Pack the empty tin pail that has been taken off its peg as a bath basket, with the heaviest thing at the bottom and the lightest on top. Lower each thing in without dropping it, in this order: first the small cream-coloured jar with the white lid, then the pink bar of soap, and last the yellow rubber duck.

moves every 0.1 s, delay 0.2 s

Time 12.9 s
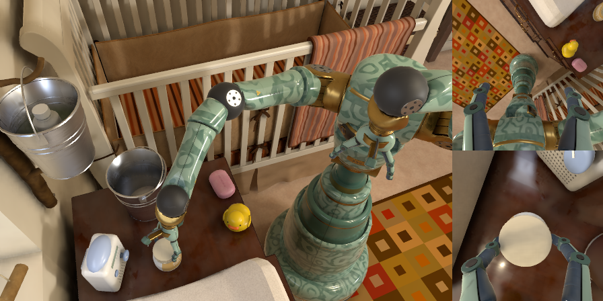C552 R464703334480596480429500570052t500466597i500529597e507641394 L559626340500600500411500546083t500550596i500451597e626600352

R505500502
R505497502
R505483504
R505468505499501501500
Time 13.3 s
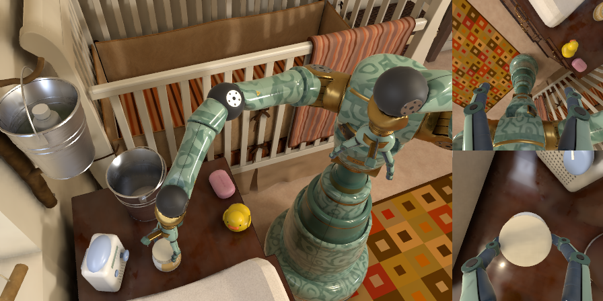C552 R464703334480596480428500570052t500466597i500529597e507641394 L559626340500600500411500546083t500550596i500451597e626600352

R504456508500503500500
R501450512501505499500
R499449513501506499500e498495510
R498449514500506500500
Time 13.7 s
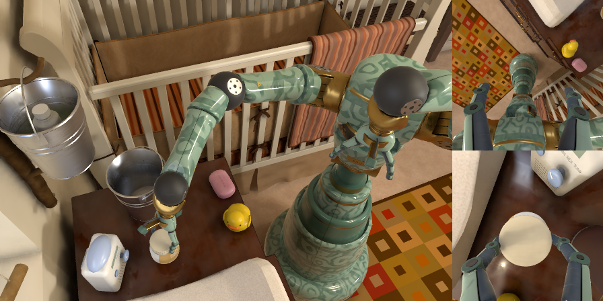C552 R464690336479596480430500572052t500466597i500529597e508634397 L559626340500600500411500546083t500550596i500451597e626600352

R497450517501507499500
R495453521501507499500
R491464530501508499500
R487478540501509499500
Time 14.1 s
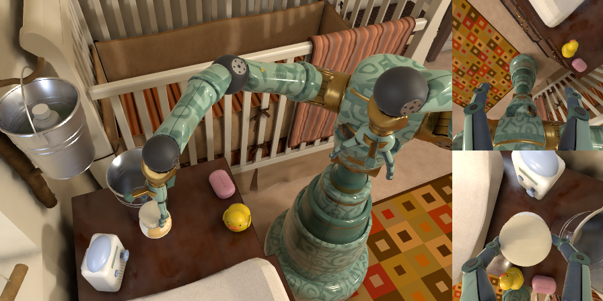C552 R461667342478596483437500578052t500466597i500529597e510627401 L559626340500600500411500546083t500550596i500451597e626600352

R484495546501508499500
R484509546501507499500
R488514540500506499500
R492512531500504499500
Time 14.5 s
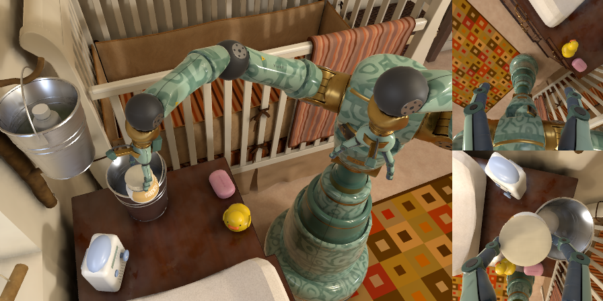C552 R454657358478597487447500585052t500466597i500529597e509623410 L559626340500600500411500546083t500550596i500451597e626600352

R498508517501502500500
hold
hold
hold
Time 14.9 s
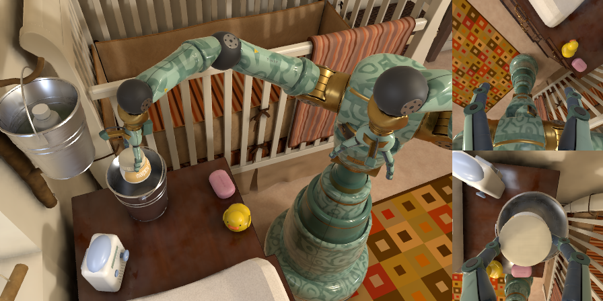C552 R448661371478597489453500588052t500466597i500529597e506625419 L559626340500600500411500546083t500550596i500451597e626600352

R506516503500501499500
R505532504
R503539505499501499500
R503541504e488528502
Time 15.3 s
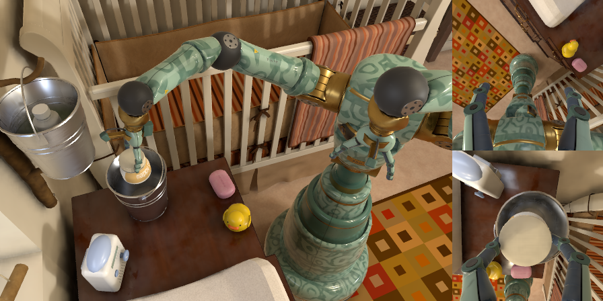C552 R448666371478597489454500589052t500466597i500529597e505628421 L559626340500600500411500546083t500550596i500451597e626600352

R504541503500501499500
R504540503
R504538503501500499500
R504535503
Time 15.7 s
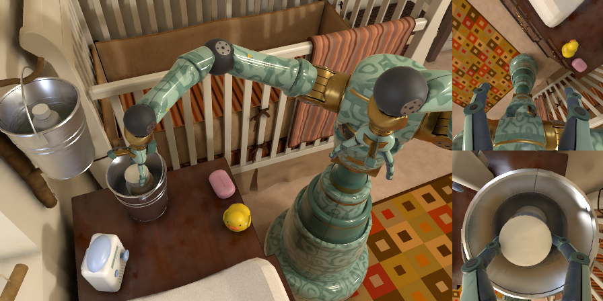C552 R447681372479597489455501589052t500466597i500529597e502633423 L559626340500600500411500546083t500550596i500451597e626600352

R505528502
R506521502
R507516502
R508512503
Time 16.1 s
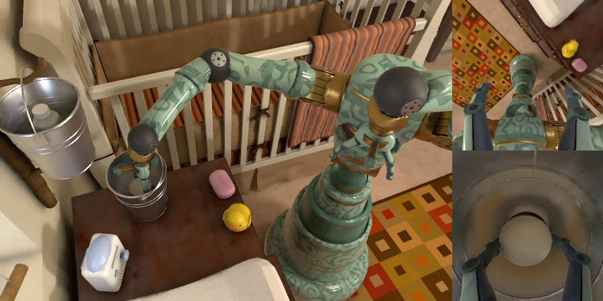C552 R446696372480597490455500589052t500466597i500529597e501638421 L559626340500600500411500546083t500550596i500451597e626600352

R508506502
R507502502
hold
hold
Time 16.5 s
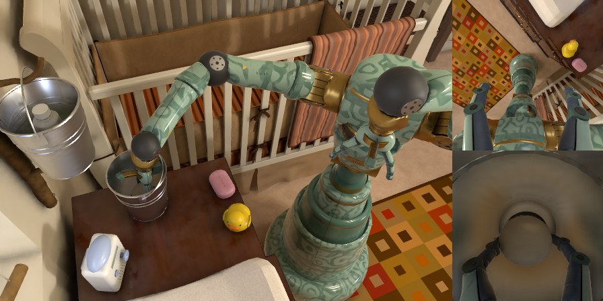C552 R446702373480597489455500589052t500466597i500529597e500640421 L559626340500600500411500546083t500550596i500451597e626600352

R505500501t500507500i500490499
Rt500501500i500500501
Rt500498500i500502500
R506497501t500496500i500504500
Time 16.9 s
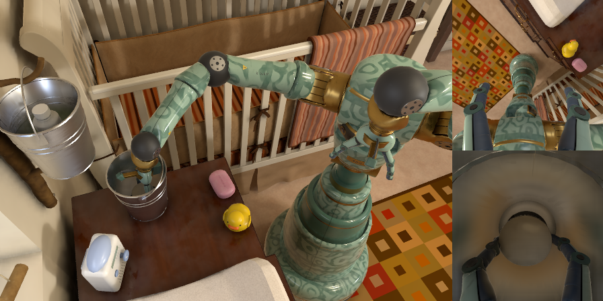C552 R446702373480597489455500589053t500465597i500530597e500640421 L559626340500600500411500546083t500550596i500451597e626600352

R506484501t500490500i500511500
R506470501t500489500i500516500
R507459501500499500500i500512499
R508451500i500506499
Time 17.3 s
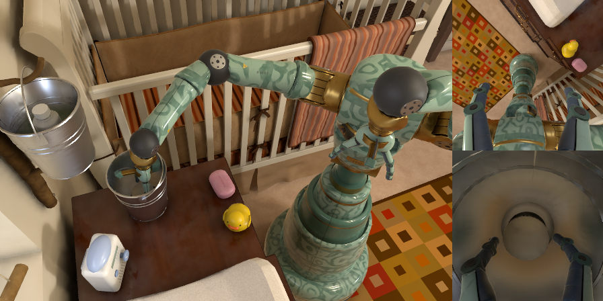C552 R446695372480597489455500589073t500456597i500540598e501638422 L559626340500600500411500546083t500550596i500451597e626600352

R509448498500500500500
R510451497500501501500t500501500
R515462499500506501500e501497496
R520475501500513500500
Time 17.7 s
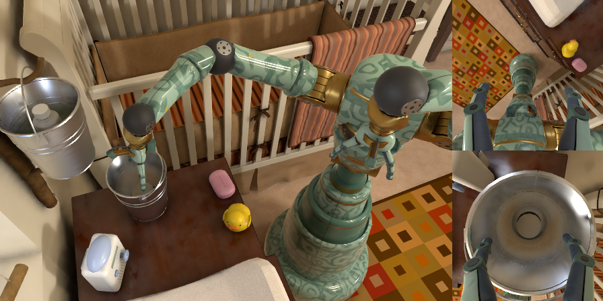C552 R447673371479597489455500589082t500453597i500546597e504629421 L559626340500600500411500546083t500550596i500451597e626600352

R523489503500517499500
R524499504500517499500
R524504505500518499500
R523505505500518500500
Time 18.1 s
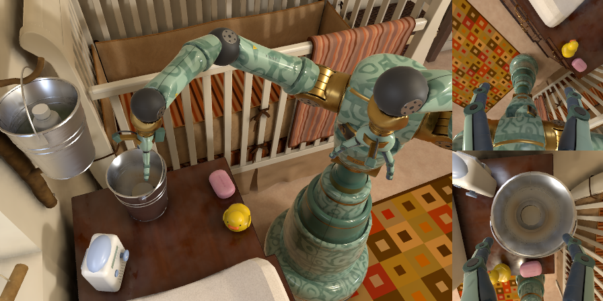C552 R454666372477597493473500596081t500454597i500546597e506626424 L559626340500600500411500546083t500550596i500451597e626600352

R523506505500518500500
R523506504500518499500
R522506504500518499500
R522506504500518499500
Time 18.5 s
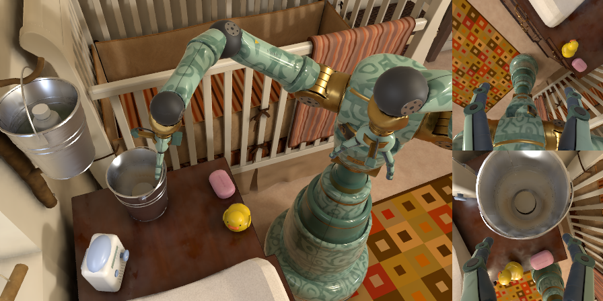C552 R464668374477597501504500600081t500454597i500546597e507624429 L559626340500600500411500546083t500550596i500451597e626600352

R522506505500518499500
R522506505500518500500
R523507504500518500500
R523508504499518499500
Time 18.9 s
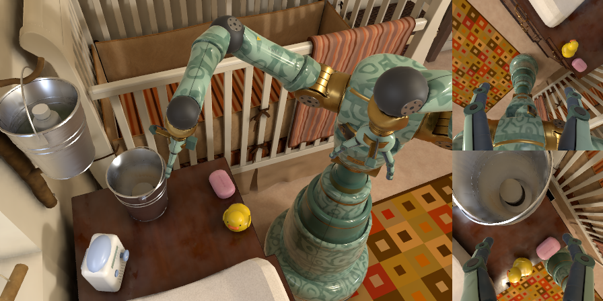C552 R471671376478597506528500596081t500454597i500546597e508622430 L559626340500600500411500546083t500550596i500451597e626600352

R522509504499518499500
R522511504500518499500
R523514504500518500500
R523517505499518500500
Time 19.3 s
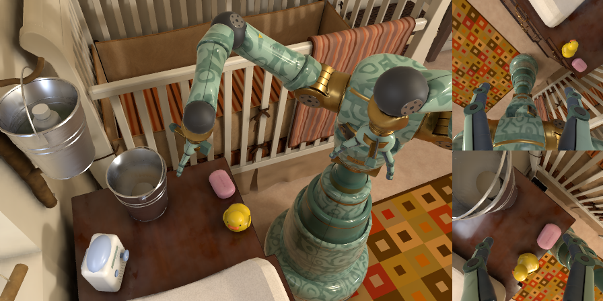C552 R480674379482598512553500585081t500454597i500546597e509621431 L559626340500600500411500546083t500550596i500451597e626600352

R523521505499518499500e491516509
R524527505499518499500
R524535505500518500500
R524540505500518500500
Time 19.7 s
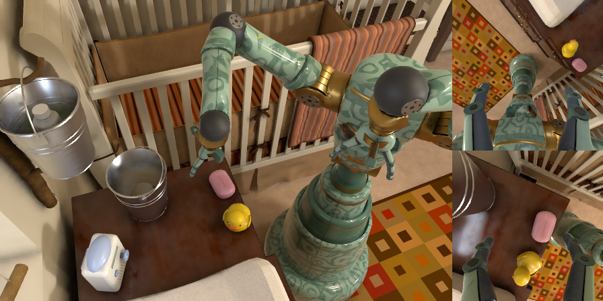C552 R490683381486598516574500567081t500454597i500546597e509621432 L559626340500600500411500546083t500550596i500451597e626600352

R521537504499515500500
R516529503499511500500
R510516502499507500500
hold
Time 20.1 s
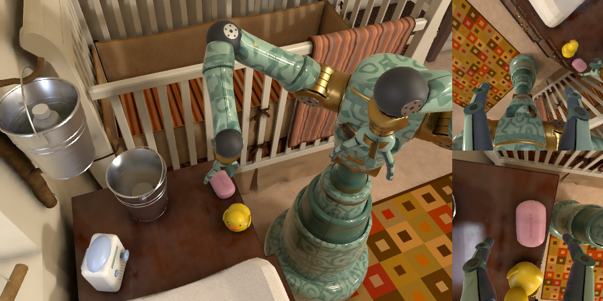C552 R498699383490598518588500547081t500454597i500546597e507624429 L559626340500600500411500546083t500550596i500451597e626600352

R502500499500500500500
hold
R502500498
R502502498t500504500i500494500
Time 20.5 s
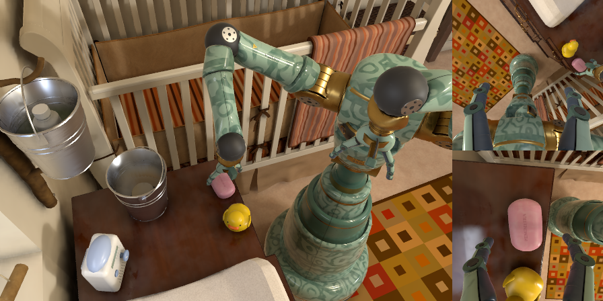C552 R500701384491598518590500544081t500454597i500546597e506625428 L559626340500600500411500546083t500550596i500451597e626600352

R501513500t500512500i500488500
R499524501499499500500i500488500
R499525502t500509499i500488500
R500520502t500505499i500490500
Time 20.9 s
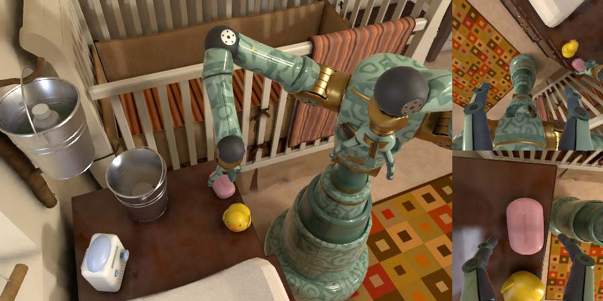C552 R499705384491598518590500544066t500461597i500538597e505626427 L559626340500600500411500546083t500550596i500451597e626600352

R501511501500500500500t500505500i500495500
R502504500t500497501i500498500
Rt500501501i500489499
Rt500507500i500480497
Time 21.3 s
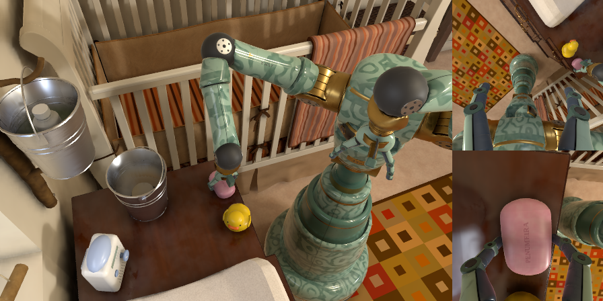C552 R499712385491598518589500545053t500467596i500531597e504630425 L559626340500600500411500546083t500550596i500451597e626600352

Rt500513500i500478496
Ri500481496
Rt500519498i500477495
Ri500477494
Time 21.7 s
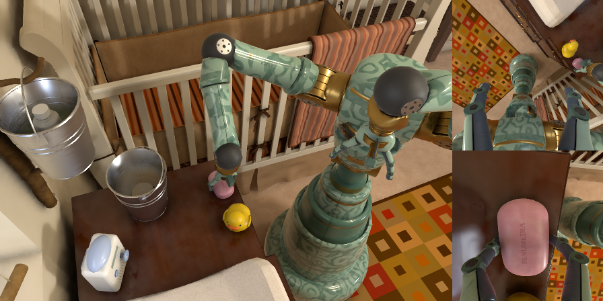C552 R499712385491598518589500545051t500465597i500527597e504630425 L559626340500600500411500546083t500550596i500451597e626600352

hold
Rt500516498i500476494
R503501498
hold
R503501498
